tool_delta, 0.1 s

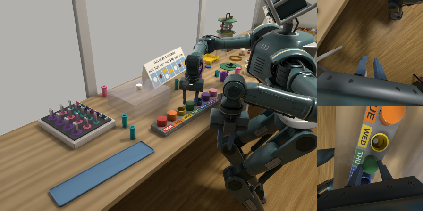R 155 622 1119, 0 100 1, -98 -1 21, 44. L 215 533 674, -1 100 0, 99 1 -16, 21. Base. Camera 685, 0 50 87, 100 0 0

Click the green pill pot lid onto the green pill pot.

R500499510500500500489 L500500500
